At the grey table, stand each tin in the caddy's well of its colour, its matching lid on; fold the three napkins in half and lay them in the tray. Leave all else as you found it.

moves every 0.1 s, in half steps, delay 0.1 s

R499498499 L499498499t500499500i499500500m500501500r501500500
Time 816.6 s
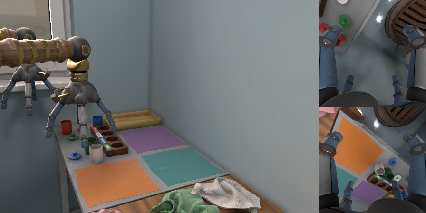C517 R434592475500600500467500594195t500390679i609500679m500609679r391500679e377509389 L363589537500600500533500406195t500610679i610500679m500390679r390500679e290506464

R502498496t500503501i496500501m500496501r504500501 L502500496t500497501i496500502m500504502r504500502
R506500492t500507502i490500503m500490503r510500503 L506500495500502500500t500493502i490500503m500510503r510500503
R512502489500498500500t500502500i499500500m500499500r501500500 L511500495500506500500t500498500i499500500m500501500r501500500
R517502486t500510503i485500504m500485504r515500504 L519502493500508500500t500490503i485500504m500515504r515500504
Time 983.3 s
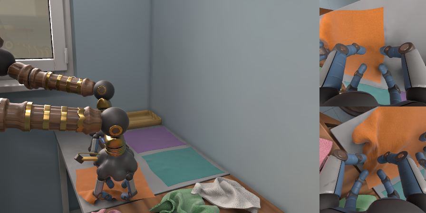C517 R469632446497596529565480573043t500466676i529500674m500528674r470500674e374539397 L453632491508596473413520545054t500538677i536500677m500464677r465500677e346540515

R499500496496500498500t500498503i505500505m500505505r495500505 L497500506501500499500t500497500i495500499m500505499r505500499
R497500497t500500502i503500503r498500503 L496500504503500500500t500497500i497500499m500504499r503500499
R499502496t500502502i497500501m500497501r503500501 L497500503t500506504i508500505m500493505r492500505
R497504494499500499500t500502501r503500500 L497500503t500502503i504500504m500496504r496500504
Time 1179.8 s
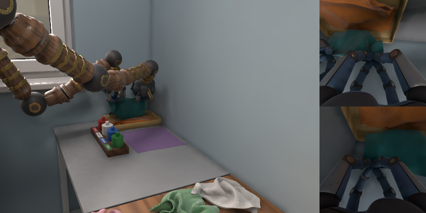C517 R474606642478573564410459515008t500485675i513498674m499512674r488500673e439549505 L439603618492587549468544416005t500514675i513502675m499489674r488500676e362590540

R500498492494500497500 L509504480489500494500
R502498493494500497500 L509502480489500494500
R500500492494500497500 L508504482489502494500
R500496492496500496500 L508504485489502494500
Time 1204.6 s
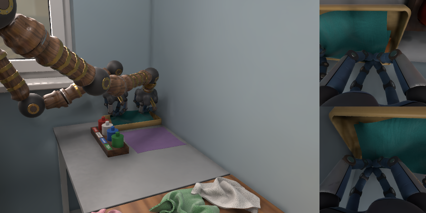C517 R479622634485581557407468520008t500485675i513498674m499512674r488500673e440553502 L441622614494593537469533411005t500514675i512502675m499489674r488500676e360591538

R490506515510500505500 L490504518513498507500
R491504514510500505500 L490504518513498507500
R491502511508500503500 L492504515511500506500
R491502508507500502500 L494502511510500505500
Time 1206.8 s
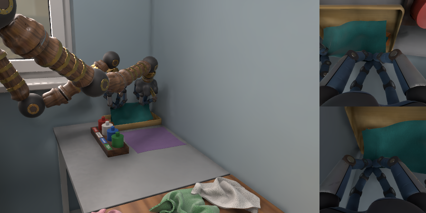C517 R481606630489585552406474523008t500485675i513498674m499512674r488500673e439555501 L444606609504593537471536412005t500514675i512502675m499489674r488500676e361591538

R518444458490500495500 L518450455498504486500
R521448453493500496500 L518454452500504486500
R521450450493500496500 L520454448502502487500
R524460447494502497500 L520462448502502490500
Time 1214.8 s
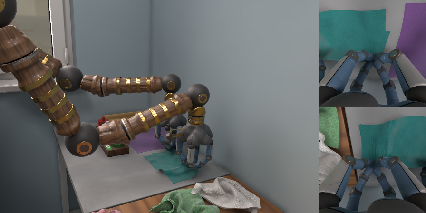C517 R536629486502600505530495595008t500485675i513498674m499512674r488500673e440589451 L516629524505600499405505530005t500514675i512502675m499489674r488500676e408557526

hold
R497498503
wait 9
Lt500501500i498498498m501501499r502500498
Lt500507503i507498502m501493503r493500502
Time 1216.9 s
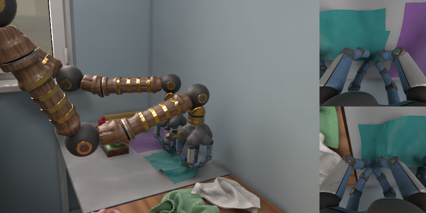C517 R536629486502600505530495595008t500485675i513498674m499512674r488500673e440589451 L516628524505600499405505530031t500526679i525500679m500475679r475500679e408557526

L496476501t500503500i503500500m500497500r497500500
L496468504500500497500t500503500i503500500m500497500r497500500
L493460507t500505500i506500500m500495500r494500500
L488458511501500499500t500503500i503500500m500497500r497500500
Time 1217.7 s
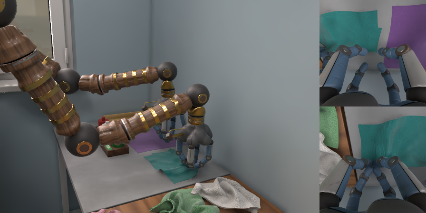C517 R536629486502600505530495595008t500485675i513498674m499512674r488500673e440589451 L512616530507600500405507530050t500535679i535500679m500466679r466500679e403562531

L463484554503500500500t500507500i508500500m500492500r492500500
L459486561t500502500i503500500m500497500r497500500
L457488565501500499500t500507500i508500500m500492500r492500500
L456492567501500499500t500503500i503500500m500497500r497500500
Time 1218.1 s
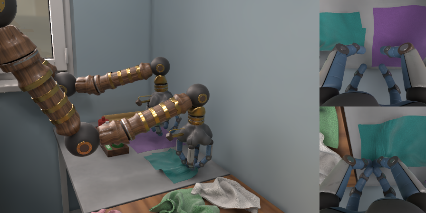C517 R536629486502600505530495595008t500485675i513498674m499512674r488500673e440589451 L505613543508600502405507531062t500541679i541500679m500459679r459500679e396568538

L456492567503500500500t500507500i508500500m500492500r492500500
L457492568503500500500t500503500i503500500m500497500r497500500
L460496565504500499500t500507500i507500500m500492500r493500500
L461498561t500503500i503500500m500497500r497500500
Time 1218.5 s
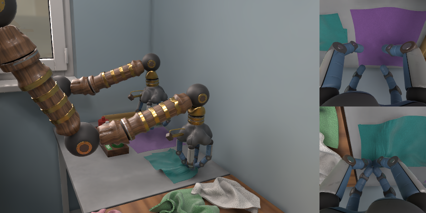C517 R536629486502600505530495595008t500485675i513498674m499512674r488500673e440589451 L495611558509599504405508531075t500547679i547500679m500453679r453500679e388572543

L461498558t500507500i507500500m500493500r492500500
L463500557t500502500i503500500m500497500r497500500
L466500557t500507500i507500500m500493500r493500500
L467500556t500503500i503500500m500497500r497500500
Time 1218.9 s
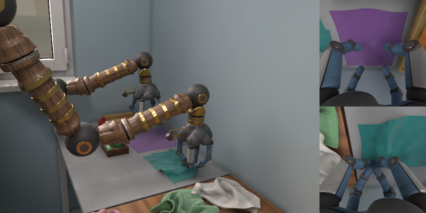C517 R536629486502600505530495595008t500485675i513498674m499512674r488500673e440589451 L487612571510599505405508531087t500553679i553500679m500447679r447500679e383575548

L466504554t500507500i508500500m500493500r493500500
L464504556t500502500i503500500m500497500r497500500
L464504558t500507500i507500500m500493500r493500500
L467506558t500502500i503500500m500497500r497500500
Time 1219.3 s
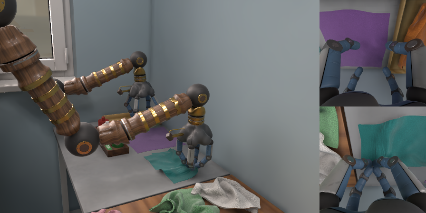C517 R536629486502600505530495595008t500485675i513498674m499512674r488500673e440589451 L480613584510599505405508531099t500559679i559500679m500441679r441500679e378576552

L467508558t500507500i507500500m500492500r492500500
L466508557t500502500i503500500m500497500r497500500
L469508551t500507500i507500500m500493500r493500500
L472510546t500503500i503500500m500497500r498500500
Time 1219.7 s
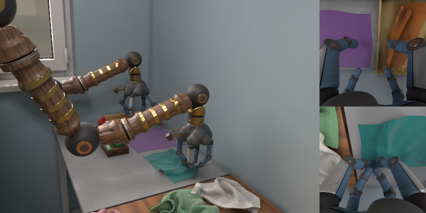C517 R536629486502600505530495595008t500485675i513498674m499512674r488500673e440589451 L473615597509599504405508531110t500565679i565500679m500435679r435500679e374577556

L479508533t500506500i507500500m500494500r494500500
L485504522t500504500
Lm500496500r496500500
hold
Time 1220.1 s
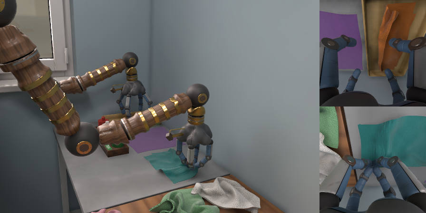C517 R536629486502600505530495595008t500485675i513498674m499512674r488500673e440589451 L470616603510599504405508531121t500571679i571500679m500430679r430500679e373577558

hold
hold
hold
hold
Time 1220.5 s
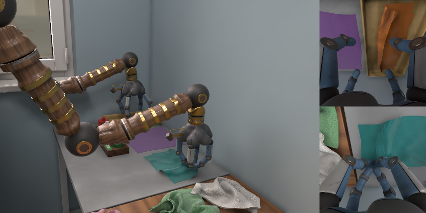C517 R536629486502600505530495595008t500485675i513498674m499512674r488500673e440589451 L470616604509599505405507531124t500572679i572500679m500428679r428500679e372577558

L494502500t500502500i502500500m500498500r498500500
L493506501499498501500t500503500m500497500r497500500
L490510501498500504500t500505500i505500500m500495500r495500500
L487512501498500504500t500502500i502500500m500498500r497500500
L487514501498500504500t500507500i507500500m500493500r493500500
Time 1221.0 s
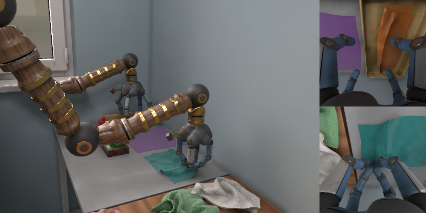C517 R536629486502600505530495595008t500485675i513498674m499512674r488500673e440589451 L468618604507600504405506531131t500576679i575500679m500424679r425500679e372577558

L490516501497500506500t500503500i503500500m500497500r497500500
L494516500497500506500t500507500i507500500m500493500r493500500
L496518498498500504500t500502500i503500500m500498500r497500500
L497518500497500503500t500507500i507500500m500493500r493500500
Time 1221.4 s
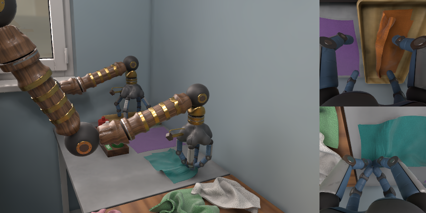C517 R536629486502600505530495595008t500485675i513498674m499512674r488500673e440589451 L467622604503600502405503530143t500582679i581500679m500419679r419500679e373577558

L497518500497500503500t500501500i502500500m500498500r498500500
L497516500t500506500i507500500m500493500r494500500
L499516499500500503500t500501500i501500500m500499500r499500500
L500510500t500506500i506500500m500494500r494500500
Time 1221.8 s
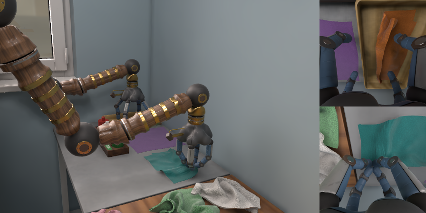C517 R536629486502600505530495595008t500485675i513498674m499512674r488500673e440589451 L466626604501600500405501530150t500585679i585500679m500415679r415500679e373576558

L500506500t500504500
L499512499
L500516494
L502512490
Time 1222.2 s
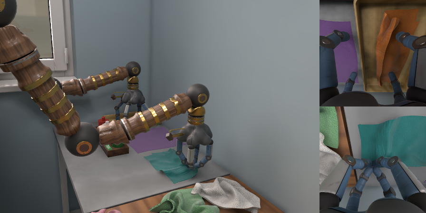C517 R536629486502600505530495595008t500485675i513498674m499512674r488500673e440589451 L467630604500600500405500530161t500591679i591500679m500410679r409500679e374576558

L505504485
L508500482
L508500479
L508500479
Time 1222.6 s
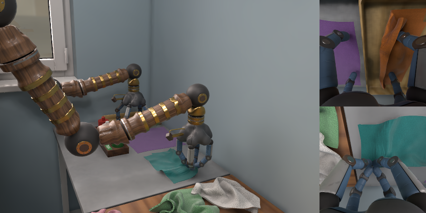C517 R536629486502600505530495595008t500485675i513498674m499512674r488500673e440589451 L468631601500600500405500530162t500591679i591500679m500409679r409500679e374577557

L506498480
L509496480
L509498480
L508496479
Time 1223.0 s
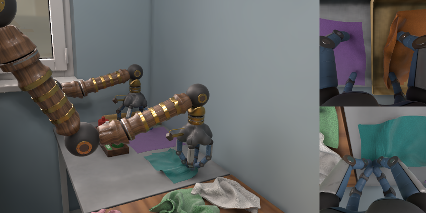C517 R536629486502600505530495595008t500485675i513498674m499512674r488500673e440589451 L471631596500600501405500530162t500591679i591500679m500409679r409500679e375577555

L508496479
L508496479
L508496482
L503496489
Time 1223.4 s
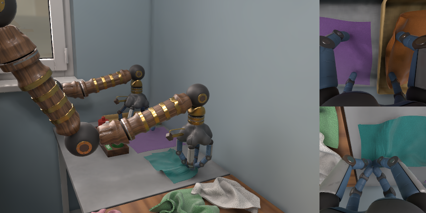C517 R536629486502600505530495595008t500485675i513498674m499512674r488500673e440589451 L473631591500600501405500530162t500591679i591500679m500409679r409500679e377577553

hold
hold
L499500496
L502502490
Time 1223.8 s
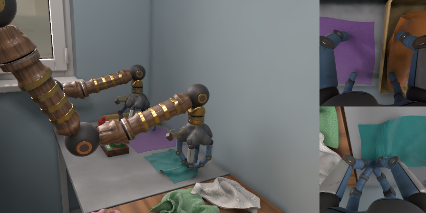C517 R536629486502600505530495595008t500485675i513498674m499512674r488500673e440589451 L474631590500600500405500530162t500591679i591500679m500409679r409500679e377577553

L503496492
L500488494
L500478497
L499470499
